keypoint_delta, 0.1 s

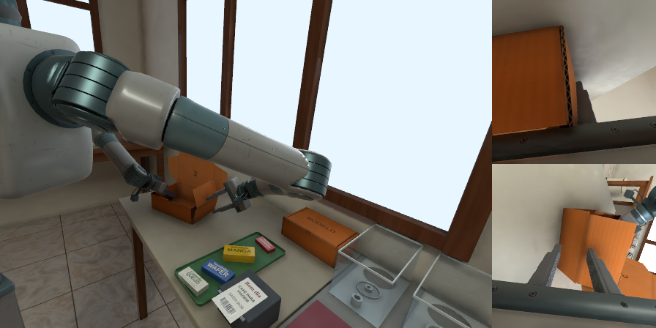R -106 478 892, -72 57 39, -51 -82 27, 50. L -331 534 1065, 36 64 68, -88 0 47, 9. Base. Camera 556, 2 31 95, 100 -7 0

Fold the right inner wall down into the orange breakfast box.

R462481522508508495500503499 L502520500506490505498490509 B500500500
